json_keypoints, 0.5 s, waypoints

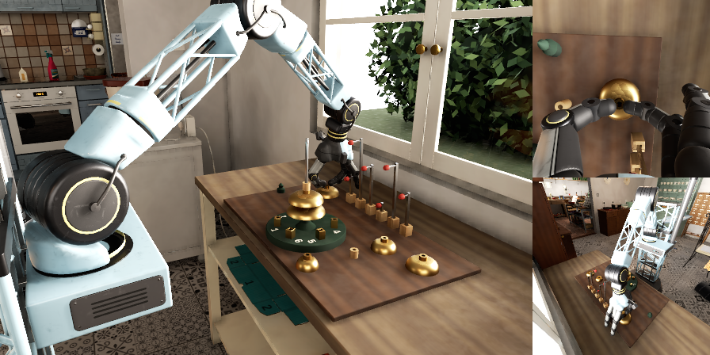R 822 319 48, 3 25 -97, 99 -10 1, 10, tips 0 -20 158, 30 106 171, 0 13 161, -30 104 172. Base. Camera 41 -703 529, 45 83 -33, 88 -48 -2
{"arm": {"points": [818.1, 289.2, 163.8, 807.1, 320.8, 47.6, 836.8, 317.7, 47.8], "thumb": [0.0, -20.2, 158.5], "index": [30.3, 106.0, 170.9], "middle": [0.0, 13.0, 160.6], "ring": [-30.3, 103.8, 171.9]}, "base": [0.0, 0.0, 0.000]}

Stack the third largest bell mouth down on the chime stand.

{"arm": {"points": [817.6, 288.8, 172.7, 811.4, 320.0, 56.5, 831.3, 317.9, 56.7], "thumb": [0.0, -10.7, 153.4], "index": [30.3, 97.0, 175.8], "middle": [0.0, -1.5, 152.6], "ring": [-30.3, 95.9, 175.7]}, "base": [-0.1, 0.0, 0.000]}
